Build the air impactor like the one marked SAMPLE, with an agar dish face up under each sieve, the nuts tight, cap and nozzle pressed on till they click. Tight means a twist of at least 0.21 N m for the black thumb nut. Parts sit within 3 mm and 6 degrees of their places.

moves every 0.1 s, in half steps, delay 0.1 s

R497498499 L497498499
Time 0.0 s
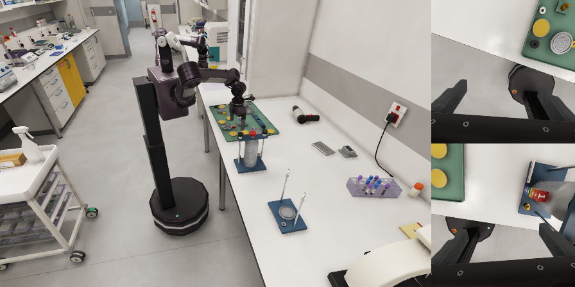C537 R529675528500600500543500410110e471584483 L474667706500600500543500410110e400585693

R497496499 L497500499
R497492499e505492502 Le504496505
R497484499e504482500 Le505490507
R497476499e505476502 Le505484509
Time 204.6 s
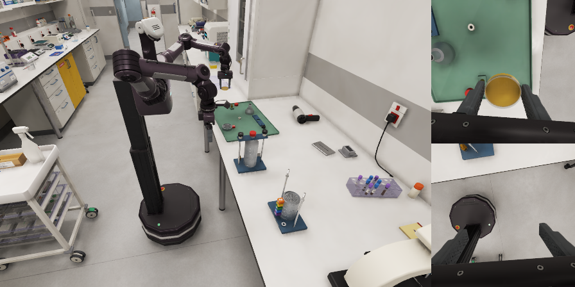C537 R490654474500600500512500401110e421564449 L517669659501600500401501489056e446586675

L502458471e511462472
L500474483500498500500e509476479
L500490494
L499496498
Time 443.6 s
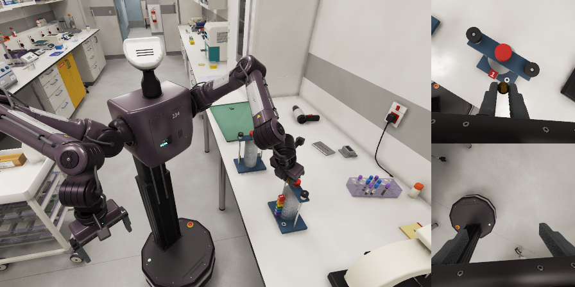C537 R423654337500600501432500427110e359564374 L568659401530593523561500420017e530571454

hold
L499506496
L496518489
L495542487
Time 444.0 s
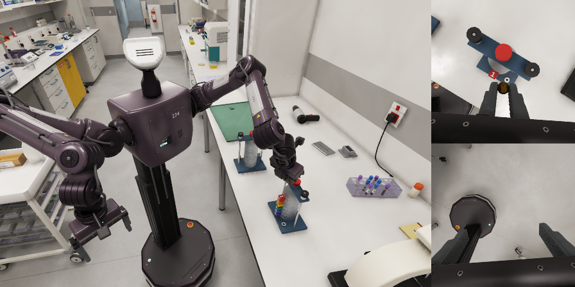C537 R423654337500600500432500427110e359564374 L568660401530593522561499420017e530571454

L496566491
L499590498
L501602504
L502606506498502501500
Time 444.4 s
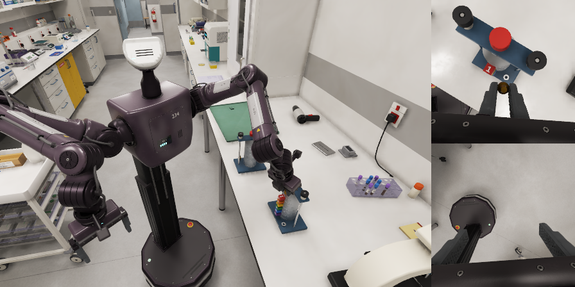C537 R423654337500600501432500427110e359564374 L567674398530592523561500421017e532579449

L500606504
L501600502e517576478
L504590500499502498500e518582485
L510570503e511566489
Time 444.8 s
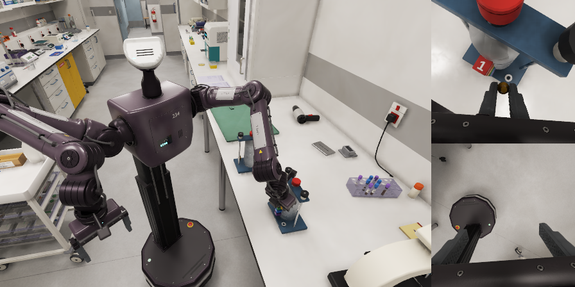C537 R423654337500600500432500427110e359564374 L568700398530593523560500420017e537598444

L513548501e506550493
L515530501
L516522502
L513524501e500534494
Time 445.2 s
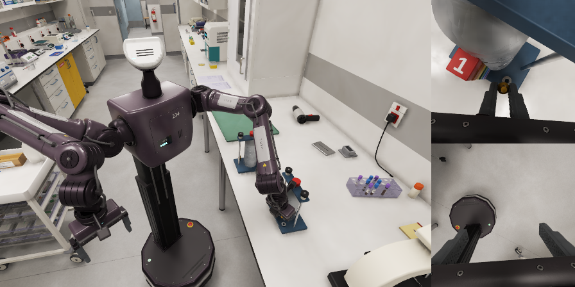C537 R423654337500600500432500427110e359564374 L571710398531592522560500420017e538605443

L511528500
L508524503
L503516501
L500508504
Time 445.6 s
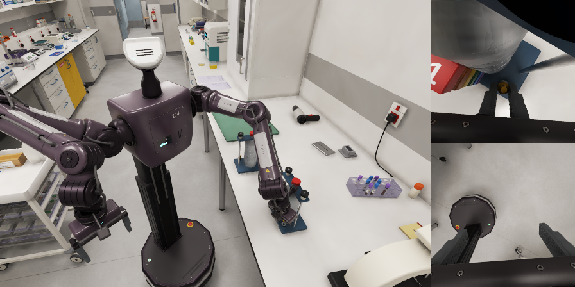C537 R423654337500600500432500427110e359564374 L573716397531592522560499420017e538611442

hold
hold
hold
L501504502
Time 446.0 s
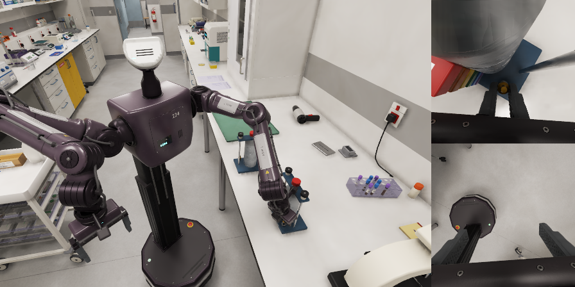C537 R423654337500600500432500427110e359564374 L573717397531592522560499420017e538611443

L501512502
L501514502
L499514503
L499512503
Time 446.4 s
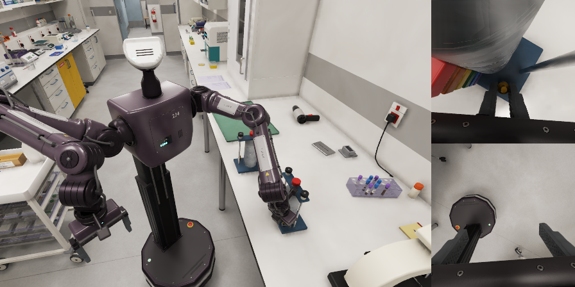C537 R423654337500600500432500427110e359564374 L573719397531592522560499420017e537613442

L500510504e499518496
Le501516497
hold
hold
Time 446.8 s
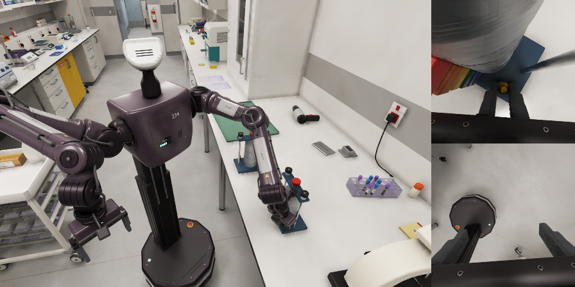C537 R422654337500600500432500427110e359564374 L573721397531592522560499420017e537615442

hold
L501508502
L501512502
L501516502
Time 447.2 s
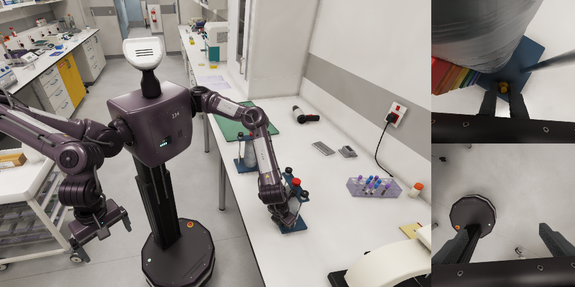C537 R423654337500600500432500427110e359564374 L573721397531592523560500420017e537615442

L501518504
L501518504
hold
hold
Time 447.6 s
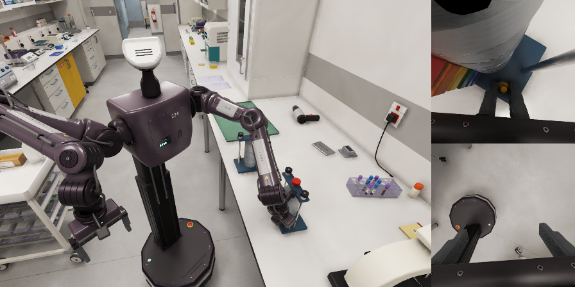C537 R422654337500600500432500427110e359564374 L573722397531592523560499420017e537616441

L499506503
L499502503
L499498503
L499494503
hold
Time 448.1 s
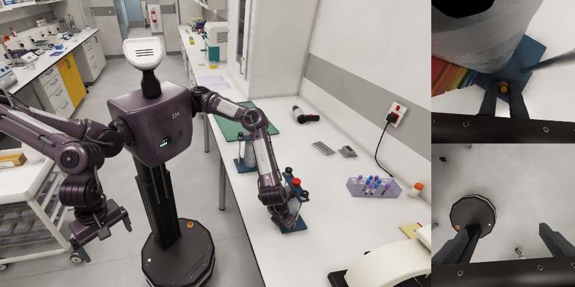C537 R423654337500600501432500427110e359564374 L573722397531592523560500420017e537616442

hold
L501494502500500500513
hold
hold
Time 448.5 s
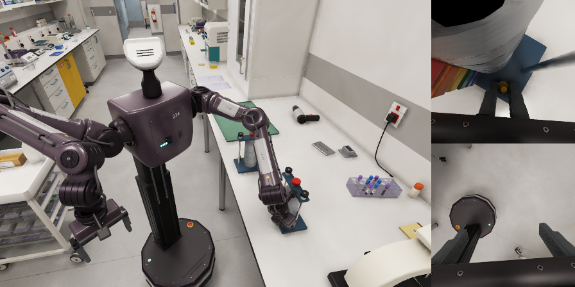C537 R423654337500600500432500427110e359564374 L573722397530593523560500420017e537616442

hold
hold
hold
L495496504
